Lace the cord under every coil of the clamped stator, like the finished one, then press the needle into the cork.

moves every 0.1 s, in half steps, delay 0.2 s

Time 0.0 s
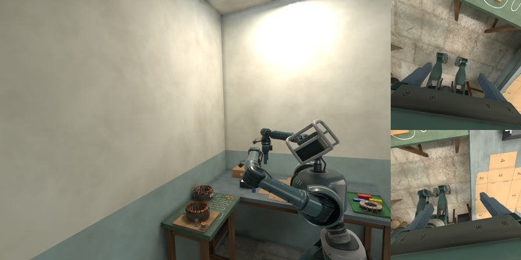C506 R627609633500600499539500592110e699573636 L584626554501600499539500592110e563581483

hold
R500496500 L500496500
R500484500e500484500 L500484500e500484500
R500470500e500468500 L500470500e500468500
R500456500e500456500 L500456500e500456500
R500448500e499452498 L500448500e501454502
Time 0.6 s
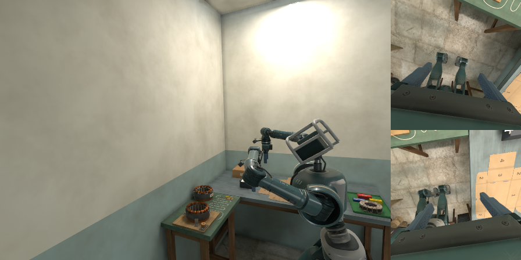C506 R627604633500600499539500592110e699569636 L584622554501600499539500592110e563578483

R500446500e499452498 L500446500e501452502
R500450500e499454498 L500450500e500454500
R500456500e500456500 L500456500e500456500
R500456500e500456500 L500456500e500456500
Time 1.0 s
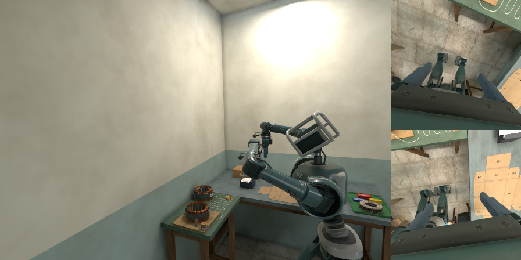C506 R627593633500600499539500592110e699560635 L584611554501600500540500592110e563568483

R500460500e500456500 L500460500e500456500
R500456500e500456500 L500456500e500456500
R500458500e500456500 L500458500e500456500
R500458500e500458500 L500458500e500456500
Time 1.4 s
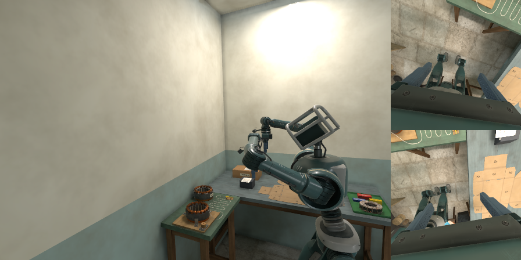C506 R627585633500600499539500592110e699550635 L584603554501600499540500592110e563559483

R500466500e501462502 L500466500e497460500
R500478500e502472503 L500478500e497472500
L500494500
R500500500
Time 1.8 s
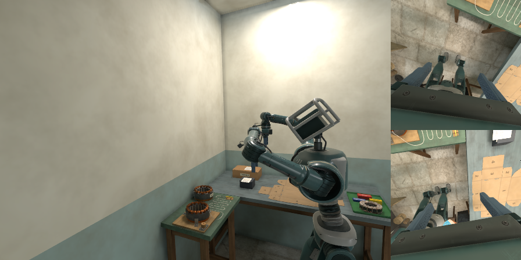C506 R627578633500600499539500592110e699542636 L584596554501600499540500592110e563551483

hold
hold
hold
B502501500
B507504498
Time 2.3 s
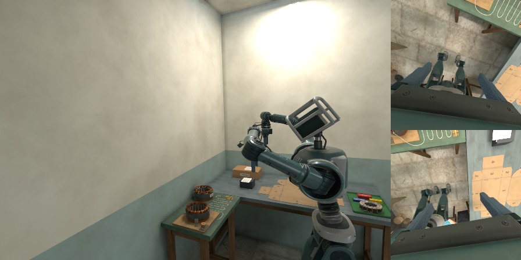C506 R627578633500600499539500592110e699542636 L584596554501600499540500592110e563551483

B516510496
B527516494
B536521492
B544525491
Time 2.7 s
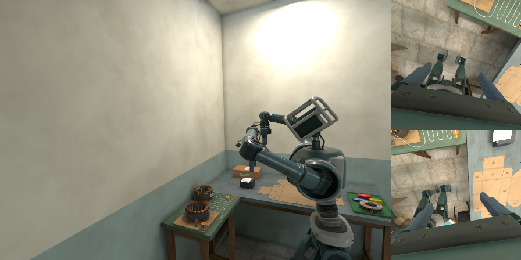C506 R620578632500600499541501591110e694542634 L576596554500600499541500591110e555551483

B550528489
B555531488
B558533487
B560535487
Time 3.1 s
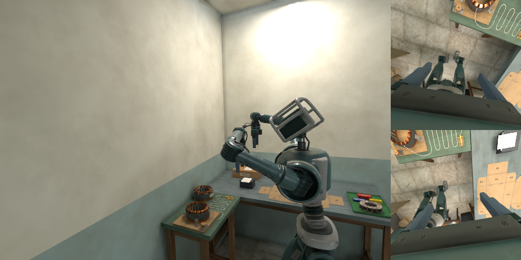C506 R602578631500600499543501590110e674542631 L556596554500600499543500590110e532551484

B561535486
B560534486
B557532487
B552530489
